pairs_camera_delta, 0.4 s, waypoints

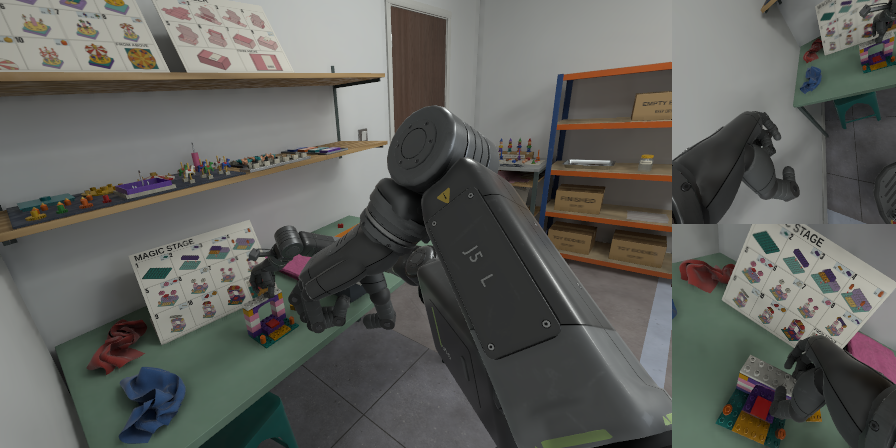R -232 226 1006, -6 98 18, -73 -17 67, 17, tips 17 23 106, 18 67 108, 6 44 74, -10 40 66, -21 39 59. L 10 124 378, 10 94 34, 97 -2 -23, 28, tips 16 -17 106, 16 -77 107, 6 -44 74, -10 -40 66, -21 -39 60. Base. Camera 648, -9 -94 -34

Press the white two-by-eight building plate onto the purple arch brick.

R: position x=+0 y=+3 z=+1 rotation rx=+0.0 ry=-0.1 rz=+0.1 grip=-9 thumb thumb_x=+1 thumb_y=+5 thumb_z=+0 index index_x=+1 index_y=-8 index_z=+0 middle middle_x=+0 middle_y=+0 middle_z=+0 ring ring_x=+0 ring_y=+0 ring_z=-1 little little_x=+0 little_y=+0 little_z=+0 | L: position x=+0 y=+0 z=+0 grip=-1 thumb thumb_x=+0 thumb_y=+1 thumb_z=+0 index index_x=+0 index_y=-1 index_z=+0 middle middle_x=+0 middle_y=+0 middle_z=+0 little little_x=+0 little_y=+0 little_z=+0 | base forward=+0 left=+0 turn_left=+0.0
